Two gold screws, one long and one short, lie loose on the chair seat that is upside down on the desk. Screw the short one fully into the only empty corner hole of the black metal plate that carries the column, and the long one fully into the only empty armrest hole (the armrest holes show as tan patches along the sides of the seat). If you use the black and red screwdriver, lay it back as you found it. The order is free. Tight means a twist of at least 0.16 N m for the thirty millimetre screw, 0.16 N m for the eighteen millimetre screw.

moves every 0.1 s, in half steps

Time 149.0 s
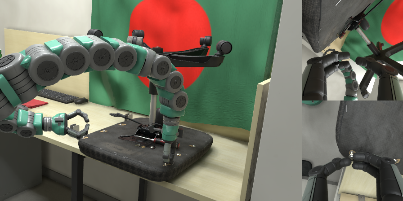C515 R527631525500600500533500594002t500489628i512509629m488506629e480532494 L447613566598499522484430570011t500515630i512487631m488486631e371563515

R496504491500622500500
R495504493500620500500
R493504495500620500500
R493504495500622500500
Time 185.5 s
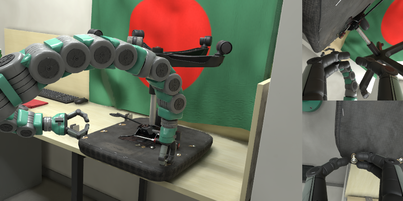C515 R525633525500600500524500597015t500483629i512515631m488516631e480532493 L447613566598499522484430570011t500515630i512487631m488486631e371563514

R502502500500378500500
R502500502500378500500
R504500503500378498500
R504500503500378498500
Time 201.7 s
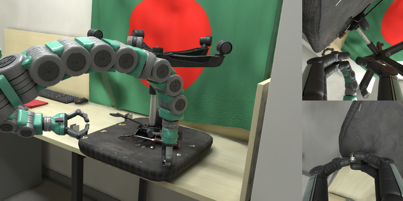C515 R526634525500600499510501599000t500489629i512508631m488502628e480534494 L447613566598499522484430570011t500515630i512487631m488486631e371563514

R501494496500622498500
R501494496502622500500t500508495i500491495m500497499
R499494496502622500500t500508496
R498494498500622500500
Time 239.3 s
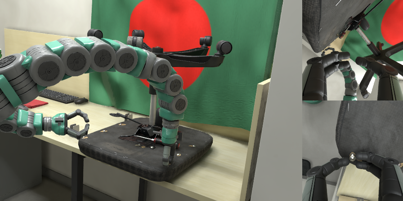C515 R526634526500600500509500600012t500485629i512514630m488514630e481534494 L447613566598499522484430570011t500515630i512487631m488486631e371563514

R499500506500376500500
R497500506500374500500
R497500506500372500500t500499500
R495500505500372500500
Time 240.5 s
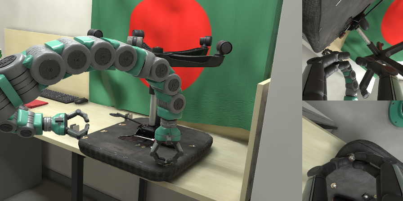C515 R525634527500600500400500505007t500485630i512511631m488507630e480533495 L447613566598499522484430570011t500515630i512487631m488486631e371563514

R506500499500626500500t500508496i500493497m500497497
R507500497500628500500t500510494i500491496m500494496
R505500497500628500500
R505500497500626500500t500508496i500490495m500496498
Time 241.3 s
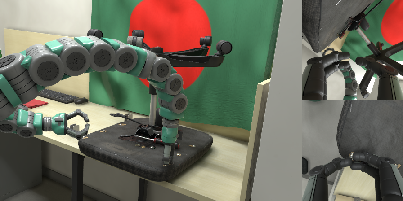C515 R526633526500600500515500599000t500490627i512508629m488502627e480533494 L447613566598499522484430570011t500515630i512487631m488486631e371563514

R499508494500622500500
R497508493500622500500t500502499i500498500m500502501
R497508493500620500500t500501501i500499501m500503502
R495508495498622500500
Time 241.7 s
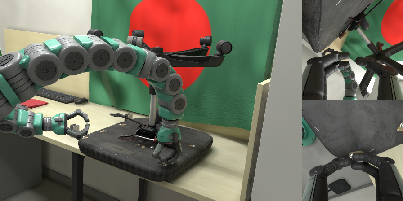C515 R526633525500600501584500554000t500490627i512507629m488503628e480533493 L447613566598499522484430570011t500515630i512487631m488486631e371563514

R495508495498622502500
R494508497500622502500
R494510499500622500500
R494510499498620500500
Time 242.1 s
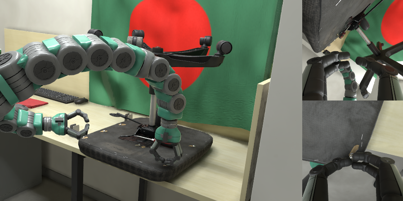C515 R525633524500600500592500461000t500490628i512508629m488505629e479532492 L447613566598499522484430570011t500515630i512487631m488486631e371563514

R494510501498622500500
R494510501500622500500
R495510503500622500500
R497510504500622502500
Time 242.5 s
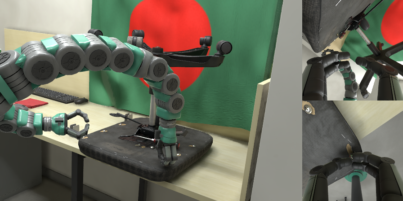C515 R524633525501600500541500409000t500490628i512508629m488505629e478532493 L447613566598499522484430570011t500515630i512487631m488486631e371563514

R497510504500622502500
R499510504500622502500t500501500
R499510504498592500500
R500510502498544500500t500499500i500500501
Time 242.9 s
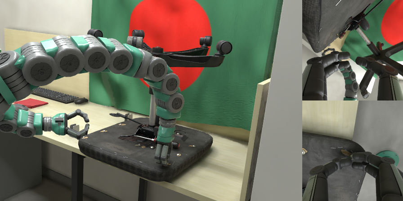C515 R524633526501600500461500408000t500490628i512508629m488505629e477534494 L447613566598499522484430570011t500515630i512487631m488486631e371563514

Ri500501500m500501500
Rt500498500i500502500m500502500
R498508498t500497501i500503501m500503500
Rt500495501i500505501m500504500
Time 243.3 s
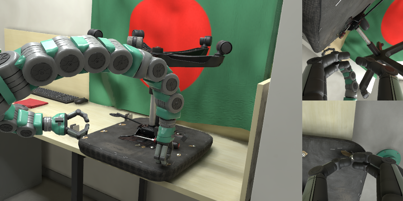C515 R524633526501600500460500409003t500488627i512509628m488507629e477534494 L447613566598499522484430570011t500515630i512487631m488486631e371563514

Rt500495501i500505501m500504500
R498506498500488502500t500496501i500504501
R498502498500448502500i500501501
R499500496500406500500t500500501
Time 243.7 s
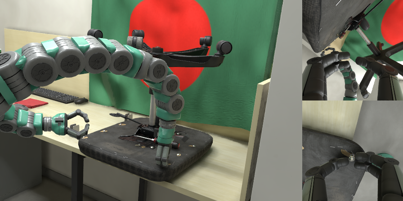C515 R524634526500600500473500404011t500484628i512513629m488510629e478534494 L447613566598499522484430570011t500515630i512487631m488486631e371563514

R499500494500382500500t500501500m500503500
R503500493500378500500t500501501i500500501m500504501
R505500495500380500500i500501501
R505500495500380500500
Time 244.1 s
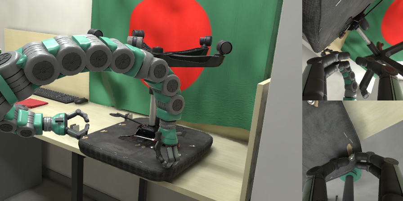C515 R524634524500600500554500416012t500484629i512513630m488513630e478533493 L447613566598499522484430570011t500515630i512487631m488486631e371563514

R505500497500380500500
R507500497500378500500
R506500499500378500500
R506500501500378502500
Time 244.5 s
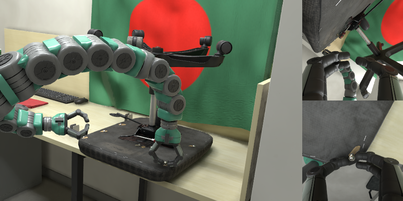C515 R525634524500600500600500496013t500484629i512514631m488514630e479533493 L447613566598499522484430570011t500515630i512487631m488486631e371563514

R506500501500378502500
R506500503500378500500
R505498505502380500500
R503498505502380500500
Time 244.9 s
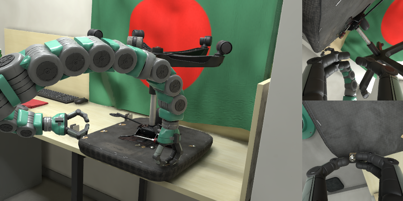C515 R526634525500600500569500572013t500484629i512514631m488514630e480534493 L447613566598499522484430570011t500515630i512487631m488486631e371563514

R503500505500380500500
R501500506500378500500
R501500506500378500500
R499498506500376500500
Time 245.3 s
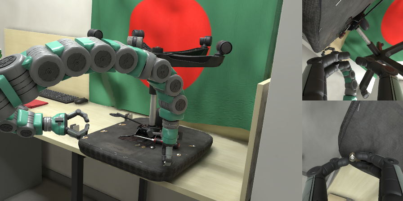C515 R526634526500600500501500600013t500484629i512514631m488514630e481534494 L447613566598499522484430570011t500515630i512487631m488486631e371563514

R497500506500374500500
R497500506500372500500
R495500503500372500500
R495500503500372500500
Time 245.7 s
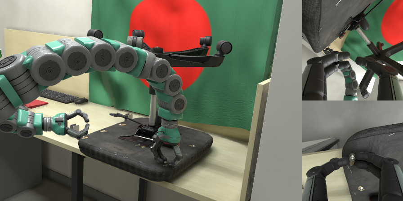C515 R525634527500600500416500554013t500484629i512514631m488514630e480534495 L447613566598499522484430570011t500515630i512487631m488486631e371563514

R494500501500374500500t500505500i500495500m500496500
R494500501500374500500m500495500
R496500501500392500500t500500501i500495500
R496500499500438500500i500500499m500495500
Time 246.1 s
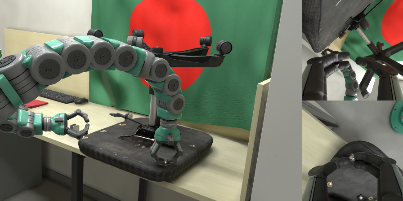C515 R524634527500600500403500477008t500486630i512511631m488510630e480533495 L447613566598499522484430570011t500515630i512487631m488486631e371563514

R498500500500498500500t500499499i500500499m500495500
R502500500500562500500m500495500
R506502501500606500500t500505498i500496499m500499499
R506500499500626500500t500509495i500493497m500497497
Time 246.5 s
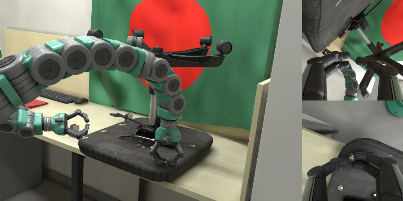C515 R525634527500600500401500513006t500486630i512511631m488505630e480533495 L447613566598499522484430570011t500515630i512487631m488486631e371563514

R506500499500628500500t500512493i500490495m500495495
R507500497500628500500
R505500497500628500500t500510495i500489495m500496498
R505500497500628500500t500508497
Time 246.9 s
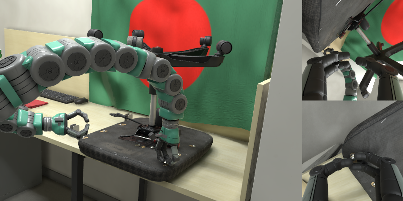C515 R526634526500600500459500591000t500491626i512510631m488501626e481534494 L447613566598499522484430570011t500515630i512487631m488486631e371563514

R503504496500626500500t500506499i500488493
R501504496500624500500
R501506494500622500500t500505498i500491495m500499500
R499508494500622500500
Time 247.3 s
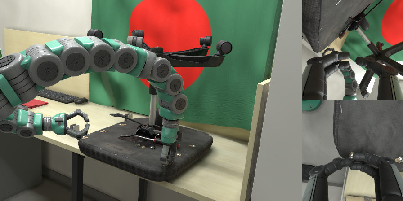C515 R526633525500600500543500590000t500491627i512508629m488501627e480533494 L447613566598499522484430570011t500515630i512487631m488486631e371563514

R499508494500622500500
R497508495500622500500
R497508495498622500500
R497508495498622500500t500507498i500491497
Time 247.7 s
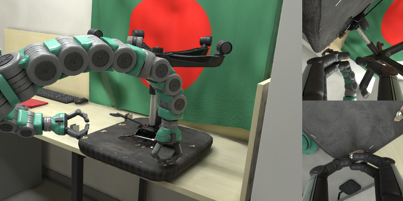C515 R525633524500600500596500526000t500491627i512508629m488501627e480533493 L447613566598499522484430570011t500515630i512487631m488486631e371563514

R494508497500622500500
R494508497500622500500
R494510499500622500500
R496510499500620502500
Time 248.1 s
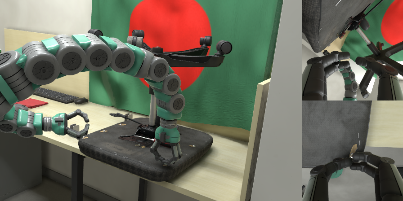C515 R524633525500600501583500444000t500491628i512508629m488501627e479533492 L447613566598499522484430570011t500515630i512487631m488486631e371563514

R496510501500620502500
R496510501498622502500
R496510501498622500500
R498510502500622500500
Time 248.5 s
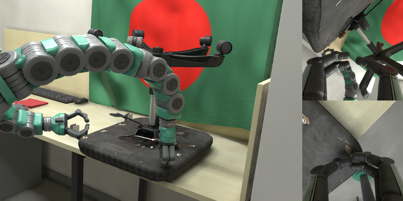C515 R524633525501600500513500401000t500491628i512507630m488501627e478533493 L447613566598499522484430570011t500515630i512487631m488486631e371563514

R497510504500622500500e503506505
R500510502500596502500t500503499i500495498
R498510500500550502500t500500499i500499500m500499500
R498510498500488502500t500499500i500501500m500501500
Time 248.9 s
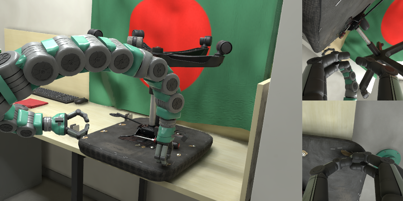C515 R524633526500600500460501408000t500490628i512507629m488501627e478533494 L447613566598499522484430570011t500515630i512487631m488486631e371563514

R497510495500430500500t500498500i500502500m500502500
R499508494500392500500t500498501i500503501m500503500
R500508492500378500500t500497501i500504501m500504500
R502508492498376500500t500494502i500507502m500510502
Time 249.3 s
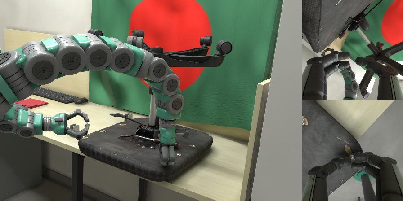C515 R524634525500600501531500405004t500487628i512511629m488504627e478533493 L447613566598499522484430570011t500515630i512487631m488486631e371563514

R503506493498376500500t500494502i500506501m500510502
R505504495500376502500t500494502i500505501m500508503
R505502497500378502500t500499501i500501501
R505502497500378500500t500502500i500499500m500502501
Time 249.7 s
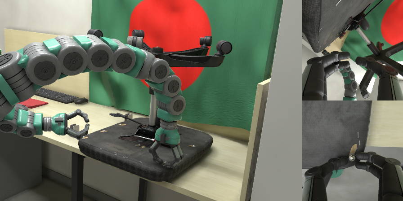C515 R524634524500600500593500462016t500482630i512516631m488513630e479533493 L447613566598499522484430570011t500515630i512487631m488486631e371563514

R506500499500378500500
R506500501500378500500
R506500503500380500500
R506498503500380500500
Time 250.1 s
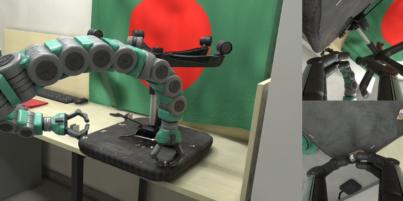C515 R526634524500600500589500545013t500484629i512515631m488514630e480533493 L447613566598499522484430570011t500515630i512487631m488486631e371563514

R506498503500380500500
R505498505500378500500
R503500507500378500500
R501500506500378500500
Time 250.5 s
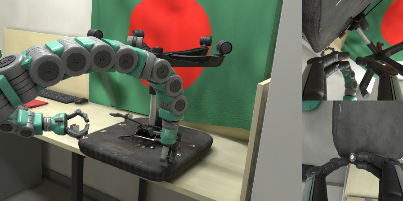C515 R526634525500600500524500597013t500484629i512515630m488514630e481534494 L447613566598499522484430570011t500515630i512487631m488486631e371563514

R499500506502378500500
R499500506500376500500
R499500506500374500500
R497500506500372500500
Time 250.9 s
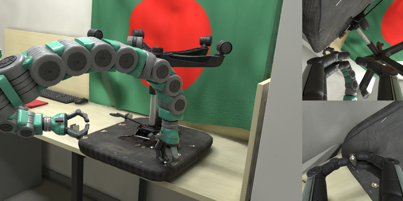C515 R526634526500600500440500580013t500484629i512515630m488514630e481534495 L447613566598499522484430570011t500515630i512487631m488486631e371563514

R495498503500372500500
R493498503500372500500
R494500501500374500500
R494500499500376500500
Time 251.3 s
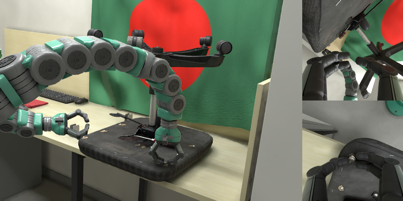C515 R525634527500600500401500515013t500484629i512515630m488514630e480533495 L447613566598499522484430570011t500515630i512487631m488486631e371563514

R496500499500408500500
R498500500500456500500
R498502500
hold
hold
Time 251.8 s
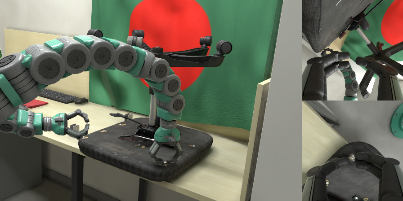C515 R524634527500600500404500474013t500484629i512515630m488514630e480533494 L447613566598499522484430570011t500515630i512487631m488486631e371563514

hold
R500498502t500504500i500496500m500497500
R500496502500510502500t500505500i500495500m500495500
R502498502500550502500t500499500i500495500
R504500501500596500500t500499500i500495500m500495500
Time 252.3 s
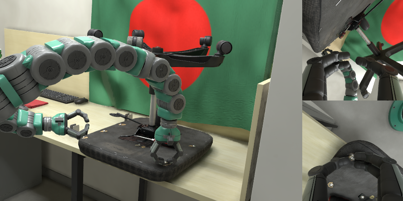C515 R524634527499600500400499496008t500485630i512511631m488510630e480533495 L447613566598499522484430570011t500515630i512487631m488486631e371563514

R506500499498622498500i500501500m500495500
R508498500498626500500i500501500
R508500500500628500500t500503498i500497498m500500499
R507500497500628500500t500507496i500493497m500498498
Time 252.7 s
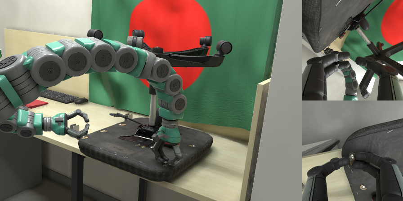C515 R526634527500600500434500575006t500486629i512510631m488506630e481534495 L447613566598499522484430570011t500515630i512487631m488486631e371563514

R503500493500628500500t500511494i500490495m500495496
R503500493500628500500t500510494i500490495m500494496
R501502494500628500500t500508497i500489495m500495498
R499506494498626500500t500505498i500493498m500499500
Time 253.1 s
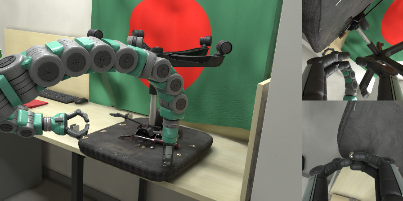C515 R527633526500600500518500598000t500490627i512508629m488501627e481534494 L447613566598499522484430570011t500515630i512487631m488486631e371563514

R497506493498624500500t500503499i500496500m500502502
R495506493500622500500t500500501i500498501m500504502
R495506495500622500500
R495508495500622500500
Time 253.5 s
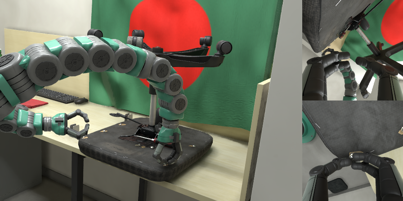C515 R526633525500600500581500559000t500490628i512508629m488504628e480533493 L447613566598499522484430570011t500515630i512487631m488486631e371563514

R494508497498622500500t500501499i500499501m500501501
R492508498498622500500
R492508498500622500500
R492508500500622500500
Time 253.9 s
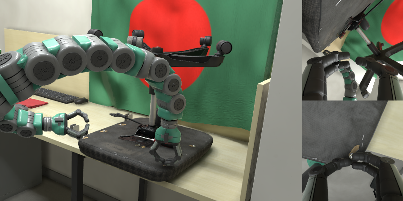C515 R525633524500600500594500467000t500490627i512507629m488505629e479533492 L447613566598499522484430570011t500515630i512487631m488486631e371563514

R493508503500622500500
R493508503498620502500
R495508505500622502500
R497508506500620500500
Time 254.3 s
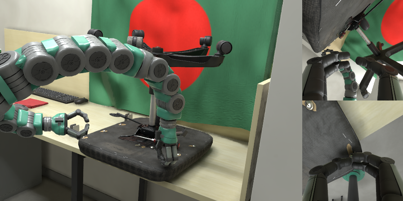C515 R524633525500600500537500407000t500489627i512507629m488505629e478533493 L447613566598499522484430570011t500515630i512487631m488486631e371563514

R497508506498622500500
R499508506498624500500i500500502
R499508506500604500500i500500501e501506506
R500508502500556502500t500500499i500499500
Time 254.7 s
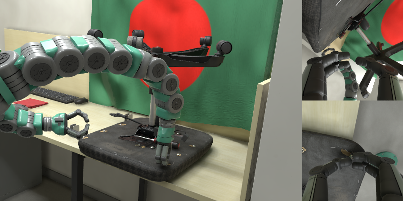C515 R523633526500600500462500407000t500490627i512507629m488505629e477534494 L447613566598499522484430570011t500515630i512487631m488486631e371563514

R500506498500496502500t500499500i500501500m500501500
R499506496500432502500t500498500i500502500m500502500
R499506494500390500500t500497501i500503501m500503500
R501506494500376500500t500497501i500503501m500504500
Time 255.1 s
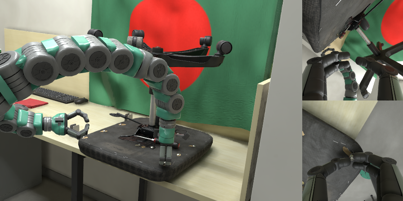C515 R523634525500600500500500400004t500488627i512509628m488507629e478533494 L447613566598499522484430570011t500515630i512487631m488486631e371563514

R501504494500376500500t500496501i500503501
R503504494500376502500i500503500
R505502497500378502500t500498500i500502500
R507502497500378500500t500501500
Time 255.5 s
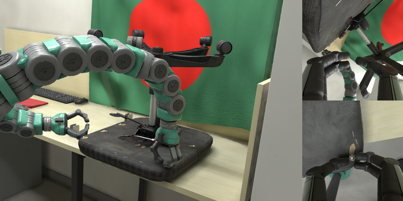C515 R524634524500600499582500443010t500484628i512513629m488509629e479533493 L447613566598499522484430570011t500515630i512487631m488486631e371563514

R507500497502378500500m500502500
R506498499502378500500t500501501i500500501m500504501
R506500499500378500500i500501501m500504501
R506500503500380500500i500501501m500503501
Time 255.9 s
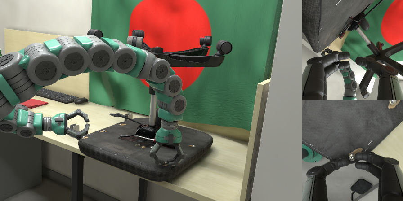C515 R525634524500600500599500515011t500485628i512514630m488512630e480533493 L447613566598499522484430570011t500515630i512487631m488486631e371563514

R505500505500380500500t500499501
R505498505500380500500
R504498503500378500500
R501500504500376500500
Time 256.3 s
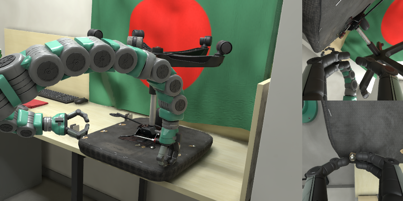C515 R526634525500600500544500590013t500484629i512514630m488514630e480534494 L447613566598499522484430570011t500515630i512487631m488486631e371563514

R501500506500374500500
R500500508500372502500
R499500506500374502500
R497500506502374500500
